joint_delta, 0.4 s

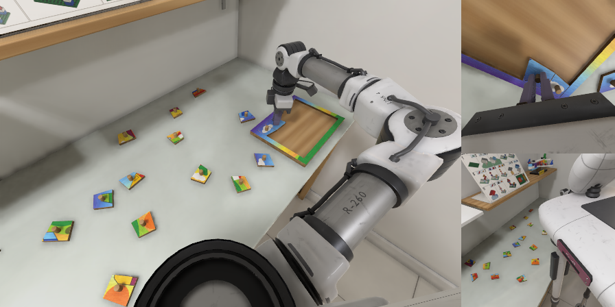R joints 70 104 -98 85 105 -83 114, 749 -268 32, 0 0 -100, -98 19 0, 11. Torso joints 481. Base. Camera 245 -14 507, 62 -11 -77, -18 -98 0

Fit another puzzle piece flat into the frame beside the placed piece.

R501497501499502501497512 B500500500
